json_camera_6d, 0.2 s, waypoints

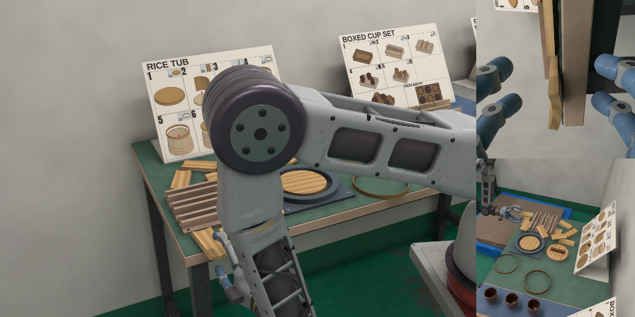R -22 188 893, -45 -37 81, 3 90 43, 67, tips 18 -43 146, 18 41 147, -18 41 147, -18 -40 146. Camera 562, -5 -90 -44
{"arm": {"position": [-0.022, 0.188, 0.893], "rotation": [0.893, -0.219, 0.393, 0.032, 0.902, 0.431], "gripper": 0.067, "thumb": [0.018, -0.043, 0.146], "index": [0.018, 0.041, 0.147], "middle": [-0.018, 0.041, 0.147], "ring": [-0.018, -0.040, 0.146]}}

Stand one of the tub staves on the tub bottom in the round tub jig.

{"arm": {"position": [-0.022, 0.187, 0.894], "rotation": [0.893, -0.219, 0.394, 0.032, 0.902, 0.430], "gripper": 0.051, "thumb": [0.018, -0.039, 0.146], "index": [0.018, 0.032, 0.146], "middle": [-0.018, 0.032, 0.146], "ring": [-0.018, -0.031, 0.145]}}
